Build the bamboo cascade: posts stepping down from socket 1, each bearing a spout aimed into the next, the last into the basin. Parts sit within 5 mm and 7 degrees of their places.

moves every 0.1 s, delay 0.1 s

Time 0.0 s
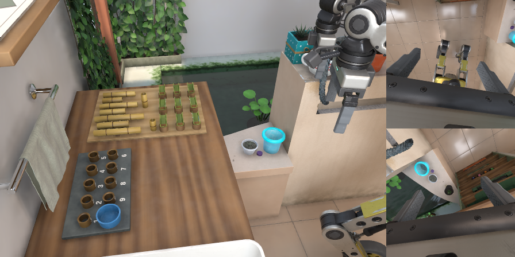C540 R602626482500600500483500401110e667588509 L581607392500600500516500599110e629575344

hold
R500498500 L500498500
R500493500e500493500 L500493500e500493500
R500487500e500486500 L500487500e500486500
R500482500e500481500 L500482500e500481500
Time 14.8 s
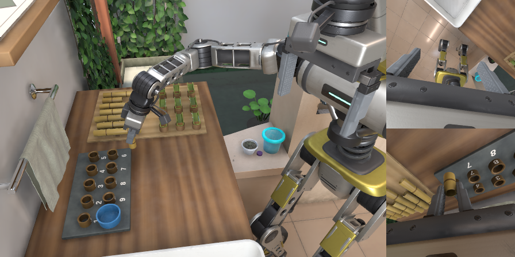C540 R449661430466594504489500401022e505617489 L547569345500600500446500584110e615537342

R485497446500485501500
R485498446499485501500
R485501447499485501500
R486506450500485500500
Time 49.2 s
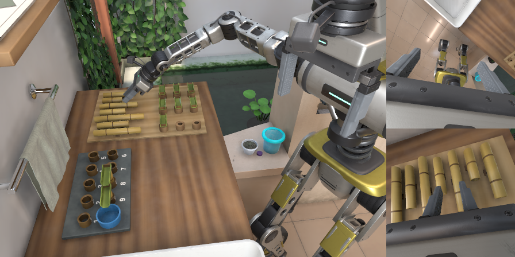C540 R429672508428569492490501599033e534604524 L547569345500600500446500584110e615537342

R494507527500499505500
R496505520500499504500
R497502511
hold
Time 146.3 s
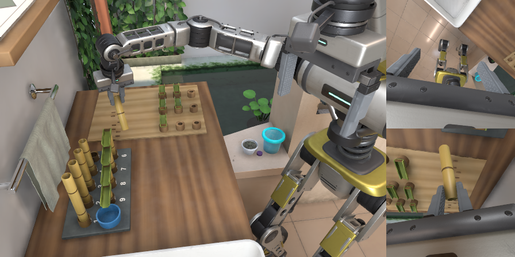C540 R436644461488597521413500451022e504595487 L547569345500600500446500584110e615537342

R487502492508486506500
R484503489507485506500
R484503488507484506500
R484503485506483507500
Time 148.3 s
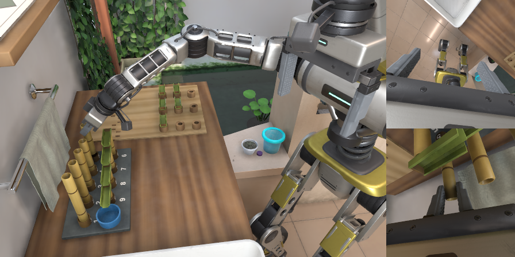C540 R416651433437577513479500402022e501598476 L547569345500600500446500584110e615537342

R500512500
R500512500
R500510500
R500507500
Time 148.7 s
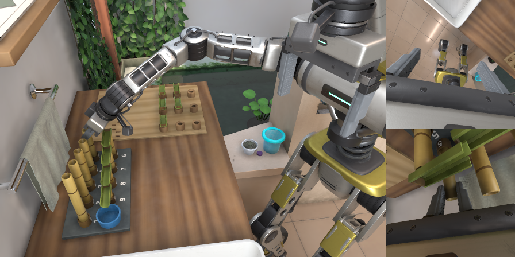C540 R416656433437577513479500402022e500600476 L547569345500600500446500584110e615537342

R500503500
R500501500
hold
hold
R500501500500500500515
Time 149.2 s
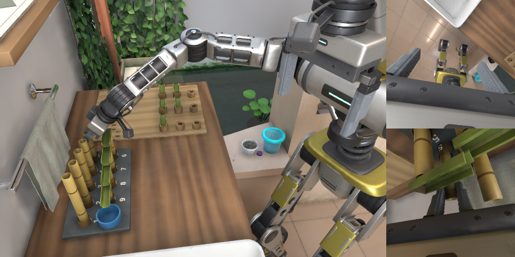C540 R416658433437576513479500402022e500601475 L547569345500600500446500584110e615537342

hold
hold
hold
R505493499
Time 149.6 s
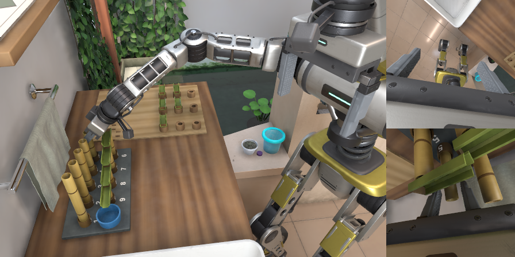C540 R416659433437576513479500402037e500601475 L547569345500600500446500584110e615537342

R513483497
R520475504499503497500
R523473519498509492500
R522477533496513489500
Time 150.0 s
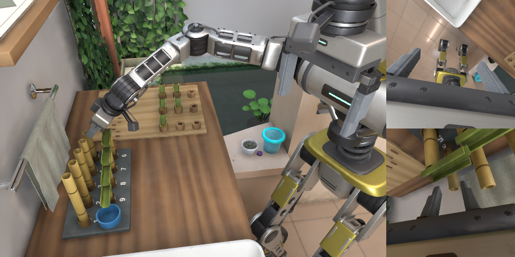C540 R422650434440579515476499403037e501598479 L547569345500600500446500584110e615537342

R520485543495514488500
R518491548495514488500
R518495550495514488500
R518497549494514488500
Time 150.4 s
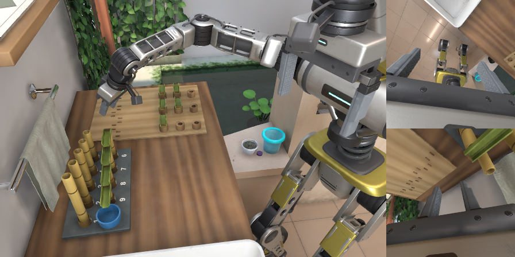C540 R431644453458589519456499410037e506595491 L547569345500600500446500584110e615537342

R519500548494514489500
R520501548493514489500
R520502548492514490500
R521503546492514490503
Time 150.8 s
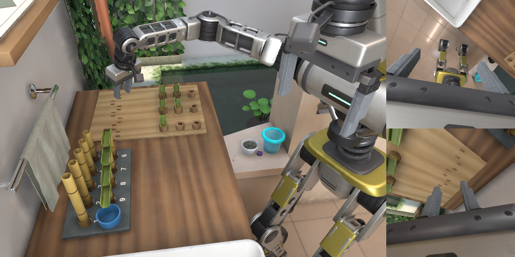C540 R439644475478596516437499422037e512597502 L547569345500600500446500584110e615537342

R523504545492514491500
R523506544491514492500
R524507544491514492500
R525508543490514492500
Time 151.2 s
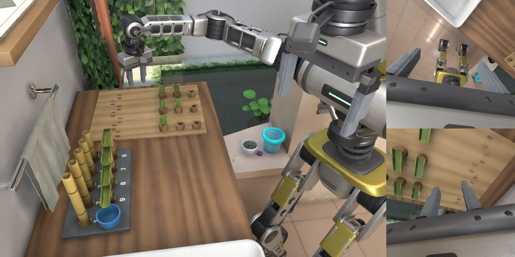C540 R449646495494600506422499437040e520600512 L547569345500600500446500584110e615537342

R526509541490514493500
R527510540490514493500
R527512539489514494500
R528514538489514495500
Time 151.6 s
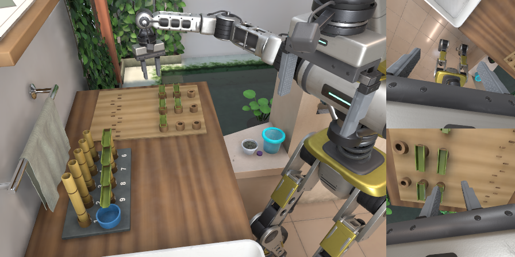C540 R460650514504599490410499456040e528604520 L547569345500600500446500584110e615537342

R529516536489514496500e522512513
R530519532488514496500e521514511
R530524528488514496500e521512510
R525526520489512498500e520510508
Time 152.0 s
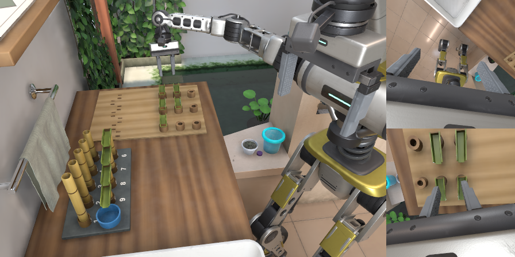C540 R473658529507595470403499477040e538609526 L547569345500600500446500584110e615538342

R517526510492510499500e513509506
R508519502495506499500e507506502
R503508500
hold
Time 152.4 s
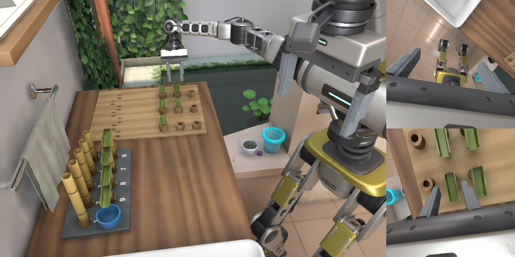C540 R480668533504591459401500489040e544613529 L547569345500600500446500584110e615537342

R500500500500500500500
hold
hold
R500507496
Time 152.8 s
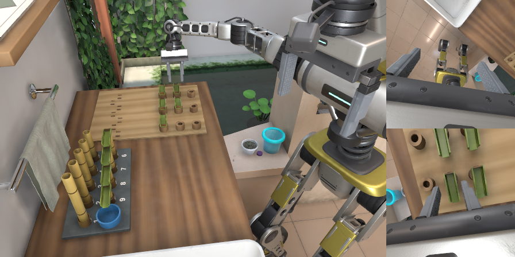C540 R480668533504591459401500489040e544613529 L547569345500600500446500584110e615537342

R501515492
R501518492
R501516493
R501511495
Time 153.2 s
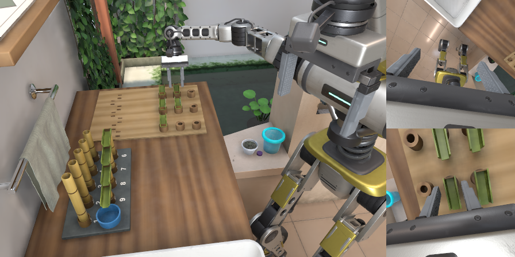C540 R480674530504591459401500489040e545614529 L547569345500600500446500584110e615537342

R500507497
hold
R500501499
R500501500500500500472
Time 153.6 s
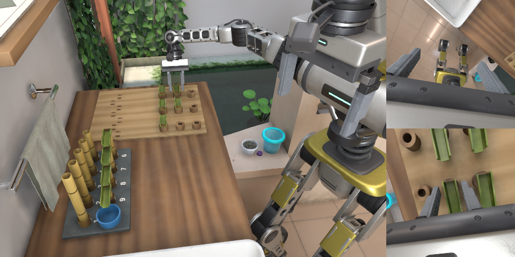C540 R480677529504591459401500489040e545614529 L547569345500600500446500584110e615537342

hold
hold
hold
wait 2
R500482500
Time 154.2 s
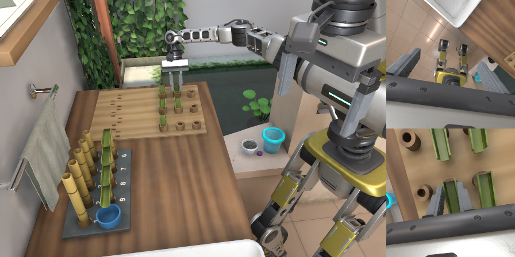C540 R480677529504591459401500489025e545614529 L547569345500600500446500584110e615537342

R499465497500502500500
R497459485500508500500e510501504
R493461472500515500500e512504504
R488467461500518500500e507504502
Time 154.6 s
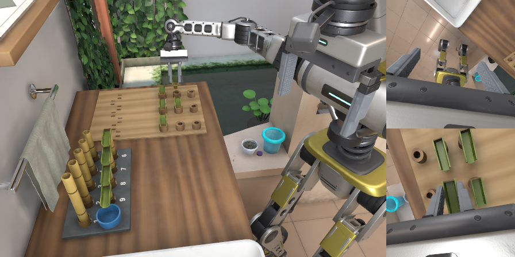C540 R479663524500591459400500498025e548614530 L547569345500600500446500584110e615537342

R484474455500519499500
R481480452499519499500
R478483452499519500500
R476484452500519500500
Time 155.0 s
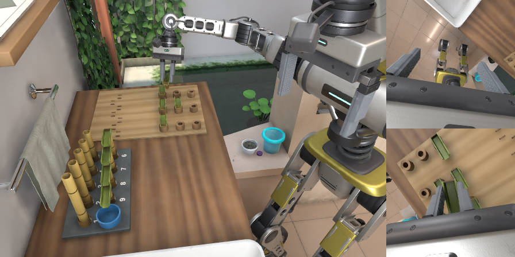C540 R472652504490592461403500526025e549614531 L547569345500600500446500584110e615537342

R475485453500519500500
R474486454499519500500
R473486455499519500500
R471487455500519500500
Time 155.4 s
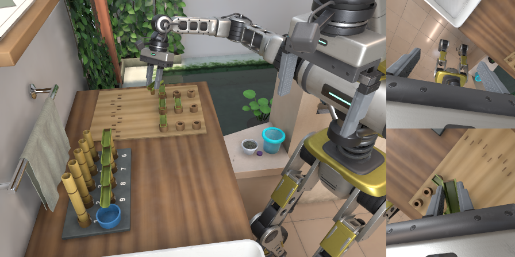C540 R461645483479592466415500553025e540609527 L547569345500600500446500584110e615537342

R469488456500519501500
R468489457500519501500
R467490458500519500500
R466491459500519500500e465481465
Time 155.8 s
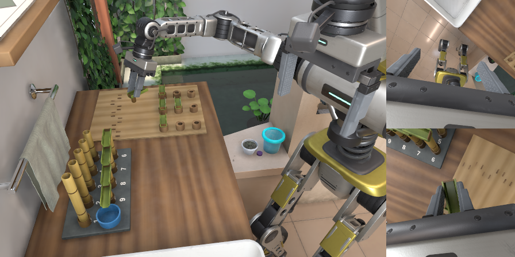C540 R447640464470592473433500575025e526603518 L547569345500600500446500584110e615537342

R465492460500519501500e468479462
R464492461500519501500
R462496462499519500500
R460501465500519500500
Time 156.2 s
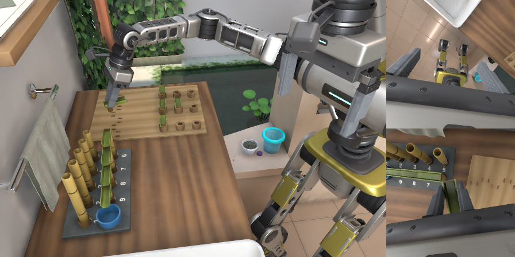C540 R432636445464592483457500590025e511595500 L547569345500600500446500584110e615537342

R462506469500518501500
R472513478500515501500
R482517489500511500500
R491512497500506500500
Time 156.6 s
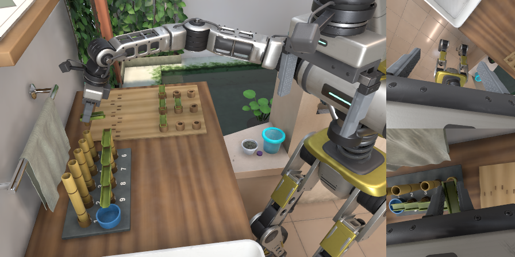C540 R418640433461592492481500598025e501593477 L547569345500600500446500584110e615537342

hold
R500500501
hold
R500501501
R500504501
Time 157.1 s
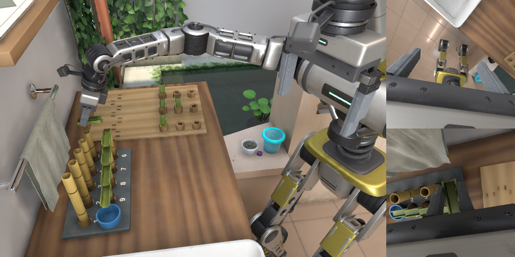C540 R416642433460592493484500599025e500595473 L547569345500600500446500584110e615537342

R500508501
R500511501
R500512501
R500512500
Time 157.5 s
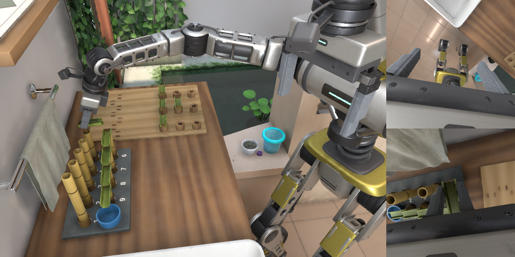C540 R416645433460592493484500599025e500596473 L547569345500600500446500584110e615537342

R500511500
R500509500
R500507500
R500504500
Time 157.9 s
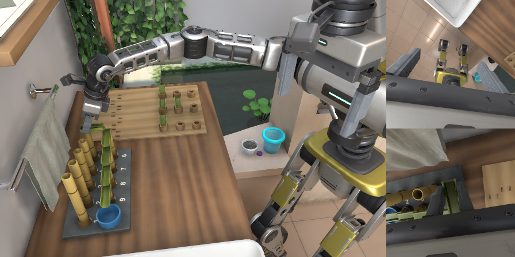C540 R416650433460592493484500599025e500598473 L547569345500600500446500584110e615537342

hold
hold
R500501500500500500514
hold
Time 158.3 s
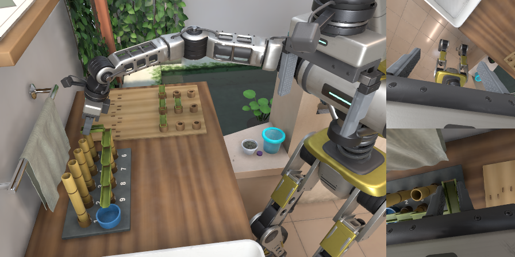C540 R416651433460592493484500599029e500598473 L547569345500600500446500584110e615537342

hold
hold
R502494500
R507484501
R516478508500500500514
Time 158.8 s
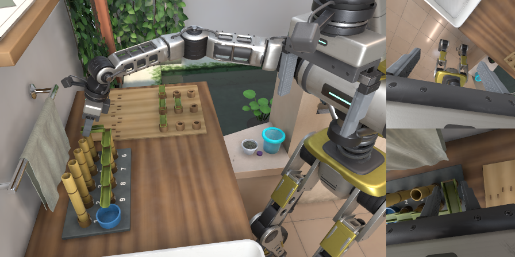C540 R417651433460592493484500599039e500598474 L547569345500600500446500584110e615537342

R526479518500501501500
R533488528500501501519e519493549
R536498533500501501500e524499551
R537506536500501501513
